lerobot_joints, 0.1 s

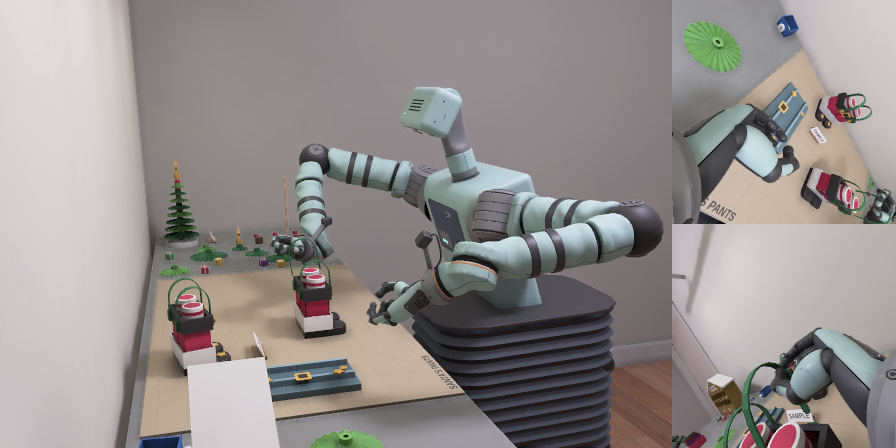R joints 119 50 -121 117 108 71 31, 537 48 185, 2 100 1, 96 -2 27, 0, tips 15 32 90, 16 42 91, 5 38 53. L joints 125 139 -119 121 152 -47 81, 439 391 167, 38 -92 -10, -58 -32 75, 2, tips 15 -28 91, 15 -50 92, 6 -36 63. Torso joints 123. Base. Camera 738 1494 539, -20 -96 -20, -98 22 -3
{"right_j1.pos": 119.1, "right_j2.pos": 50.5, "right_j3.pos": -120.7, "right_j4.pos": 117.2, "right_j5.pos": 108.5, "right_j6.pos": 70.6, "right_j7.pos": 30.9, "right_grip.pos": 0, "right_thumb_x.pos": 14.8, "right_thumb_y.pos": 31.8, "right_thumb_z.pos": 90.3, "right_index_x.pos": 16.1, "right_index_y.pos": 42.1, "right_index_z.pos": 91.3, "right_middle_x.pos": 5.4, "right_middle_y.pos": 37.7, "right_middle_z.pos": 52.9, "left_j1.pos": 124.8, "left_j2.pos": 139.1, "left_j3.pos": -118.8, "left_j4.pos": 120.9, "left_j5.pos": 151.9, "left_j6.pos": -46.6, "left_j7.pos": 80.7, "left_grip.pos": 3, "left_thumb_x.pos": 14.7, "left_thumb_y.pos": -28.5, "left_thumb_z.pos": 90.5, "left_index_x.pos": 15.0, "left_index_y.pos": -50.5, "left_index_z.pos": 91.8, "left_middle_x.pos": 5.7, "left_middle_y.pos": -36.4, "left_middle_z.pos": 62.5, "t1.pos": 123.4, "forward.pos": 0.0, "left.pos": 0.0, "turn_left.pos": 0.0}

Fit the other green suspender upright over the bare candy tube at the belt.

{"right_j1.pos": 118.3, "right_j2.pos": 49.6, "right_j3.pos": -121.0, "right_j4.pos": 117.1, "right_j5.pos": 108.6, "right_j6.pos": 72.2, "right_j7.pos": 29.4, "right_grip.pos": 0, "right_thumb_x.pos": 15.5, "right_thumb_y.pos": 36.7, "right_thumb_z.pos": 87.5, "right_index_x.pos": 16.9, "right_index_y.pos": 37.4, "right_index_z.pos": 88.6, "right_middle_x.pos": 5.4, "right_middle_y.pos": 37.7, "right_middle_z.pos": 52.8, "left_j1.pos": 124.7, "left_j2.pos": 139.2, "left_j3.pos": -118.6, "left_j4.pos": 120.9, "left_j5.pos": 151.9, "left_j6.pos": -46.8, "left_j7.pos": 80.9, "left_grip.pos": 3, "left_thumb_x.pos": 14.6, "left_thumb_y.pos": -28.2, "left_thumb_z.pos": 90.5, "left_index_x.pos": 15.0, "left_index_y.pos": -50.4, "left_index_z.pos": 91.7, "left_middle_x.pos": 5.6, "left_middle_y.pos": -36.6, "left_middle_z.pos": 62.2, "t1.pos": 122.7, "forward.pos": -0.1, "left.pos": -0.1, "turn_left.pos": 0.0}
